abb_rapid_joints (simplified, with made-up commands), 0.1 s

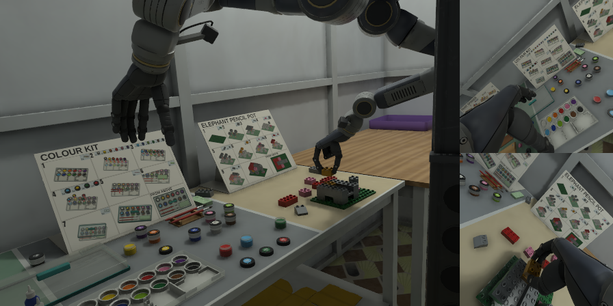R joints -12 -54 10 124 -3 -34 18, 238 -240 105, 1 0 -100, 99 -13 1, 26, tips 15 27 124, 24 68 125, 7 68 125, -10 43 56, -22 42 51. L joints -2 102 102 113 -68 -98 -129, 362 399 330, 0 0 -100, -95 30 0, 96, tips 15 12 123, 21 -106 124, 4 -106 125, -13 -107 122, -28 -104 102. Torso joints 732. Base. Camera -95 856 422, 53 -82 -21, -85 -52 -9
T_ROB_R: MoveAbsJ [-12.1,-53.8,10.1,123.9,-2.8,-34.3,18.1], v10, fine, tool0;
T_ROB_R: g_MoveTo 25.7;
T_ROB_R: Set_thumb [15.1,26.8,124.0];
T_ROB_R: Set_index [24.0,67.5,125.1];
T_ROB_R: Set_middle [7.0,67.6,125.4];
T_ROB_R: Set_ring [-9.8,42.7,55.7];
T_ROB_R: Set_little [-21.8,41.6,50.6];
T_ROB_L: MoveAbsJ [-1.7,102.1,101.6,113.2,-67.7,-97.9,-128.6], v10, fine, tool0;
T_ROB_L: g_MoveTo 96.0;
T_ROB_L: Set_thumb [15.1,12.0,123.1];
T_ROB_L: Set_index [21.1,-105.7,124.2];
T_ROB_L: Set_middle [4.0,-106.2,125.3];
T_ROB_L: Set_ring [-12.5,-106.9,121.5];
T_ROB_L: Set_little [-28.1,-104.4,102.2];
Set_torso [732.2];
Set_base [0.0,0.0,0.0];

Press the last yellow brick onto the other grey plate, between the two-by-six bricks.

T_ROB_R: MoveAbsJ [1.9,-62.1,3.1,123.9,-11.8,-26.0,22.2], v600, fine, tool0;
T_ROB_R: g_MoveTo 10.9;
T_ROB_R: Set_thumb [18.0,53.8,114.6];
T_ROB_R: Set_index [22.4,54.2,121.0];
T_ROB_R: Set_middle [6.0,54.0,120.2];
T_ROB_R: Set_ring [-9.9,42.2,56.2];
T_ROB_R: Set_little [-21.4,41.4,50.9];
T_ROB_L: MoveAbsJ [-1.7,102.1,101.6,113.1,-67.7,-97.8,-128.4], v10, fine, tool0;
T_ROB_L: Set_thumb [15.0,12.0,123.1];
Set_base [0.1,0.1,0.0];
